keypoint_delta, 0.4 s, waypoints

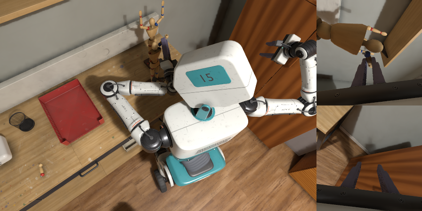R 594 725 728, -8 71 70, 43 -61 66, 50. L 47 689 737, -16 -24 96, -41 -87 -28, 15. Base. Camera 1040, 2 88 47, 100 -2 0

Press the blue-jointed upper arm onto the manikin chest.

R501500500499500500499501501 L499504499505514504493489495
